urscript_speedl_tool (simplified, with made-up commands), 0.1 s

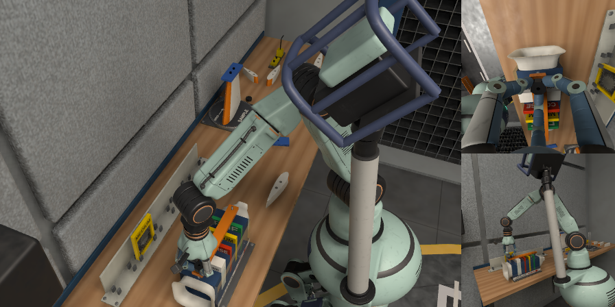R -78 977 608, -1 100 0, -53 -1 85, 19, tips 0 -17 145, 16 7 145, -15 10 145. Base. Camera 1148, 0 69 72, 100 0 0

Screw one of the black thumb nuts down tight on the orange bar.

speedl(in_tool([0.000, 0.000, 0.000, 0.00, -0.01, 2.10]), a=5)
rq_move(213)
set_thumb([0.000, 0.000, 0.000])
set_index([0.000, 0.000, 0.000])
set_middle([0.000, 0.000, 0.000])
set_base([0.000, 0.000, 0.00])
